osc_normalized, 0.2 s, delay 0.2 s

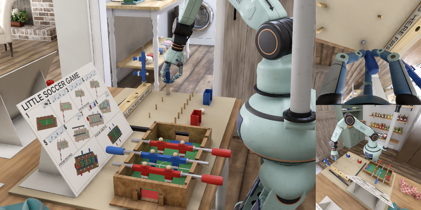R 450 -371 88, 26 0 -97, 97 -4 26, 18, tips 0 -16 146, 15 8 147, -16 9 146. Base. Camera 38 1245 661, 25 -89 -39, -96 -27 -2

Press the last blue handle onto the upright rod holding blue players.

[0.004, 0.004, 0.102, 0.000, 0.000, 0.000, 0.99, 0.000, 0.000, 0.000, 0.000, 0.000, 0.000, 0.000, 0.000, 0.000, 0.000, 0.000, 0.000]
